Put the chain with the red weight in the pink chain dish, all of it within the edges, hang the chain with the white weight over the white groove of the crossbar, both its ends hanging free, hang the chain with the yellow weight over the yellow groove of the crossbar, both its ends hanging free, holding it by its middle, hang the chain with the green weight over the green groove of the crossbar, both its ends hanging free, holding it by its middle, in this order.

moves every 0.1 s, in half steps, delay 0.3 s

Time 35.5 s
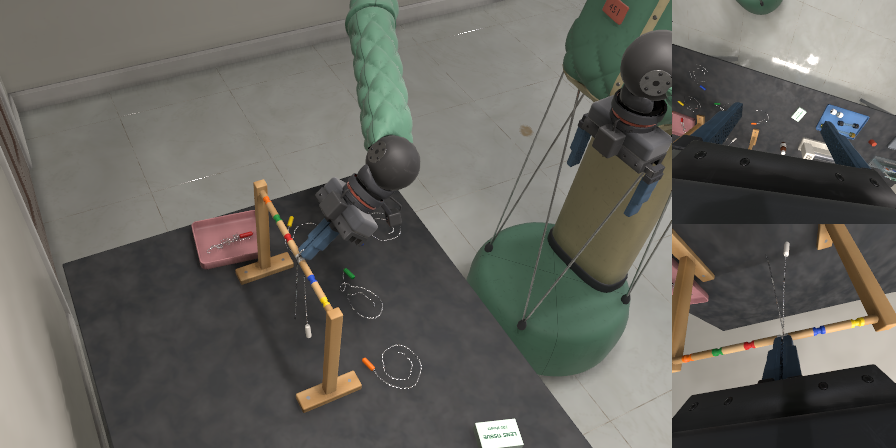C548 R495722434436571469544500410001e532666578 L608676433500600500550500413110e728641401

hold
hold
hold
hold
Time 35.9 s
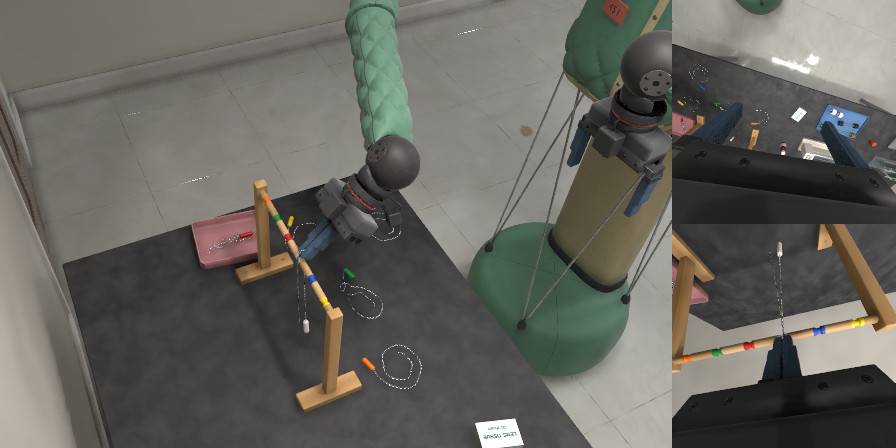C548 R496722434436571469544500410001e532666578 L608676433500600500550500413110e728641401

hold
hold
R504492507
R511486510500502500500
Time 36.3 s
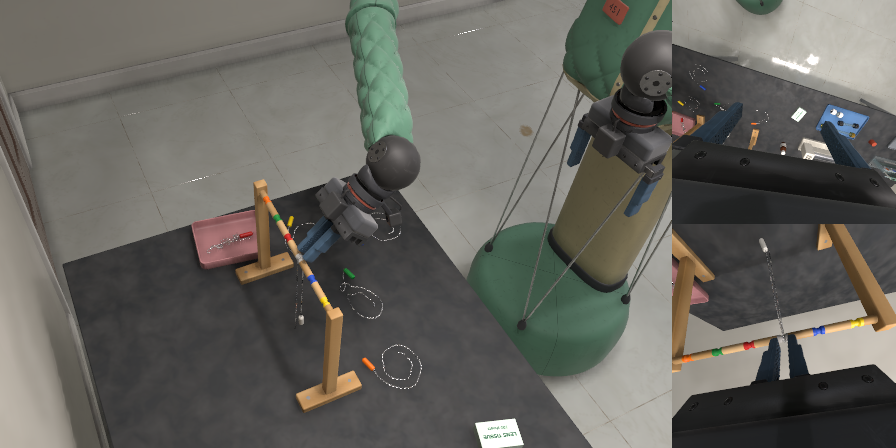C548 R496722434436571469544500410012e532666578 L608676433500600500550500413110e728641401

R522480513499506498500
R532478518497510495500
R541480522497516490500
R544486527495522489500e506516487
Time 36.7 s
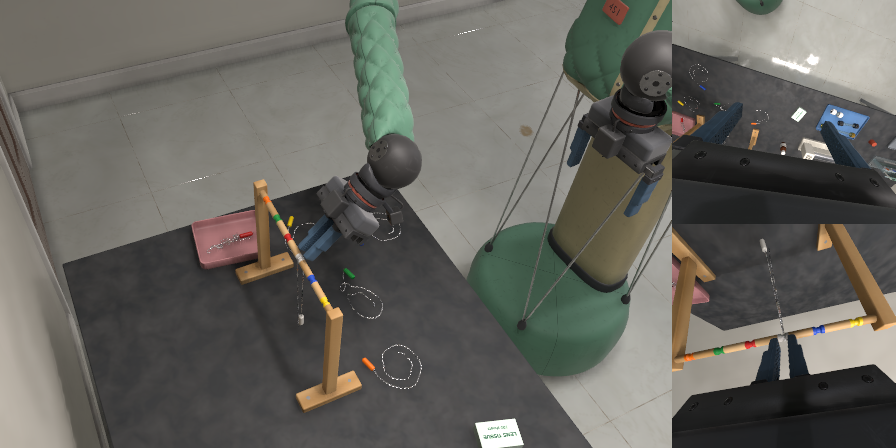C548 R496721434436571469543500410012e532665578 L608676433500600500550500413110e729641401

R544496530495528484500
R537506534494532483500
R525516541494532483500
R514526550494532483500
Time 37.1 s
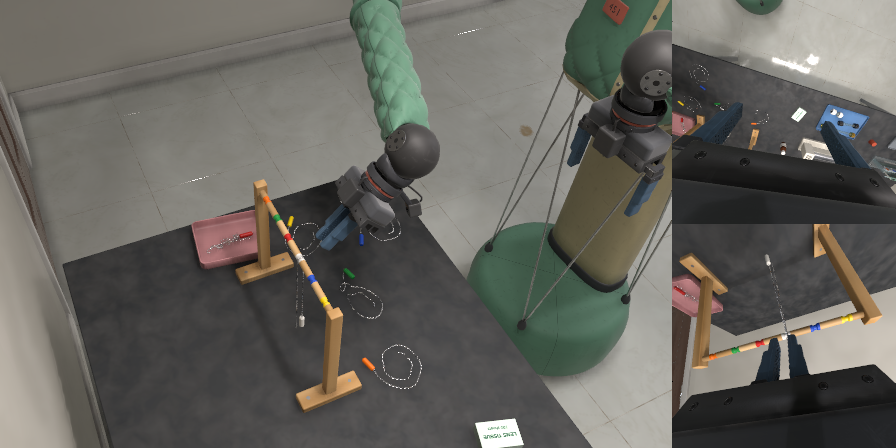C548 R504718438437573474533495406012e532664579 L608676433500600500550500413110e729641401

R502534557494534483500
R497538558494532483500
R494542560493532481500
R496540559494532483500
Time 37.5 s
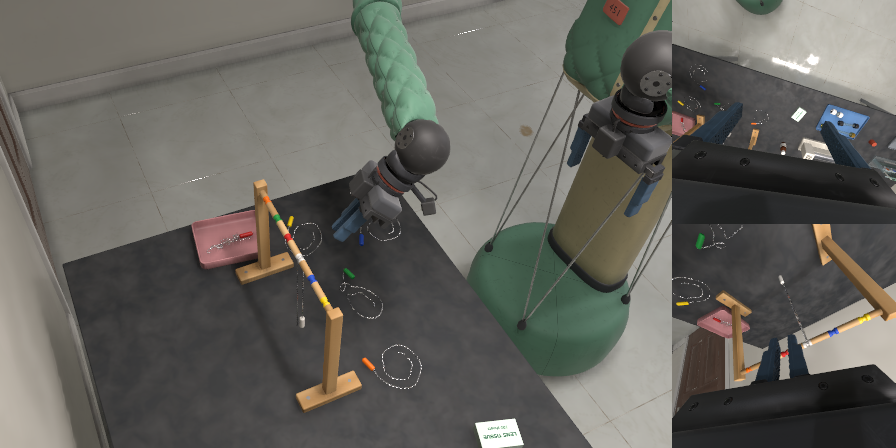C548 R510722446442580485509488401012e530668582 L608676433500600500550500413110e728641401

R494540560494534483500
R496540559494534483500
R492540561494532483500
R494540560494532483500
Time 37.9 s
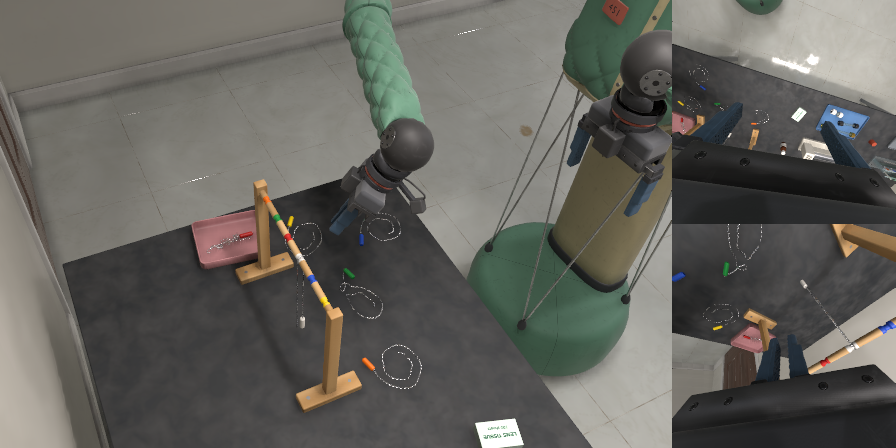C548 R509730458451587494484484403012e528675589 L608676433500600500550500413110e728641401

R494540560493532481500
R496542559493532481500
R494540560494532483500
R494540560494532483500
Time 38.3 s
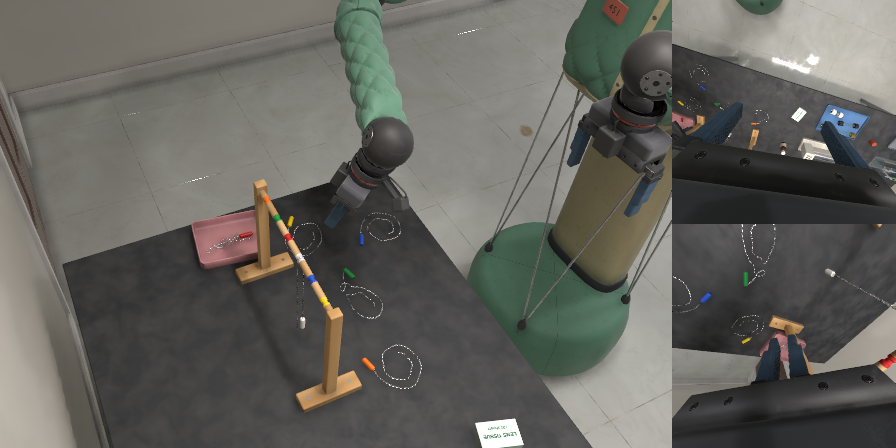C548 R507739470461592500459483410012e525683597 L608676433500600500550500413110e729641401

R494540560492532484500
R494540560492532484500
R494540560494532483500
R494540560494534483500
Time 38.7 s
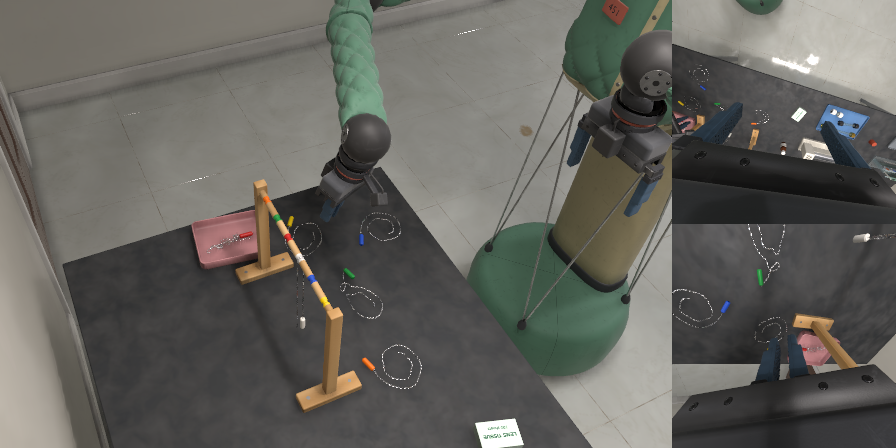C548 R506749482474597503437486423012e523691608 L608676433500600500550500413110e729641401

R496540559494532483500
R495542557494532483500
R496544547493526485500e510550532
R497548537495520489500
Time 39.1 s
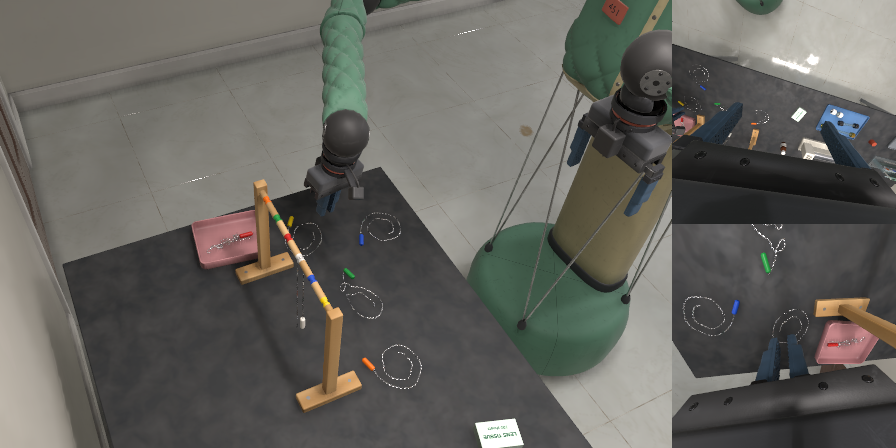C548 R505758494487599503420491441012e523699619 L608676433500600500550500413110e729641401

R499546526498512492500
R501540513498506497500
R501530506
R499516503
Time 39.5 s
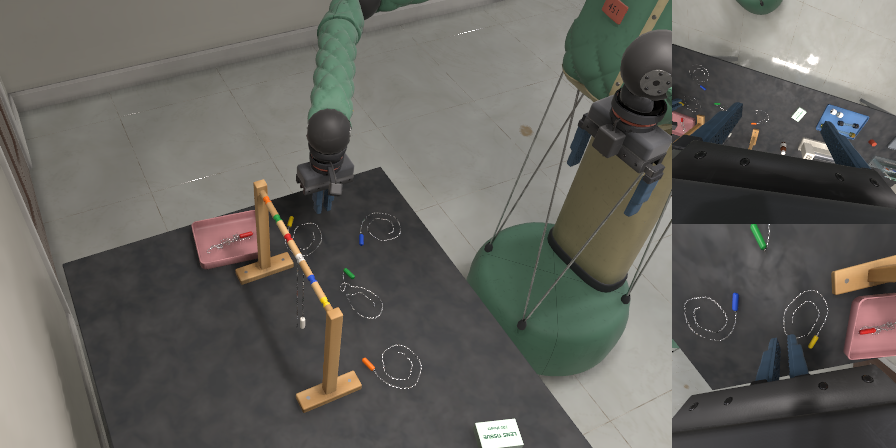C548 R504768504498600500409498458012e524708629 L608676433500600500550500413110e729641401

R499504503
hold
hold
hold
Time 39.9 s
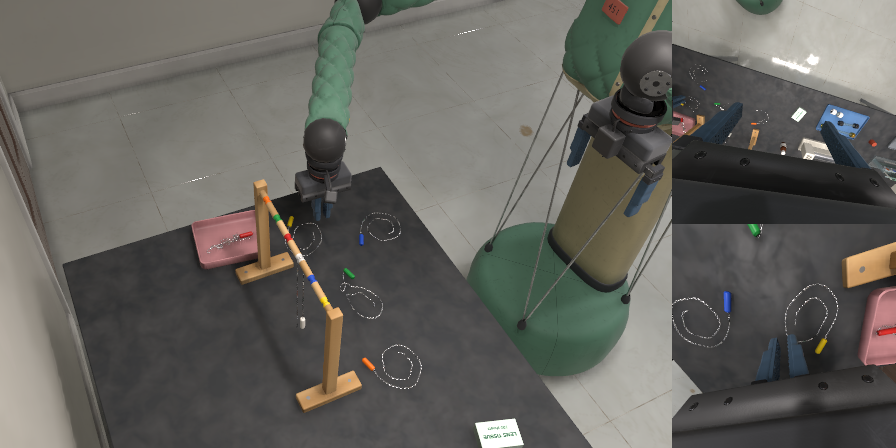C548 R504775505500600500408500461012e525712631 L608676433500600500550500413110e729641401

hold
R501498502
R500498500
hold
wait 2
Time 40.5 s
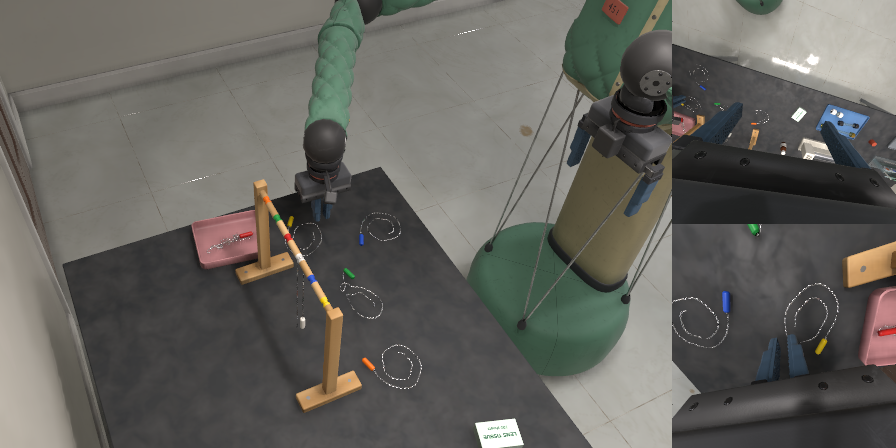C548 R504775505500600500408500461012e525712631 L608676433500600500550500413110e729641401

R502504503
R500514504
R499526503502502499500
R499530503
R501530502500502500500
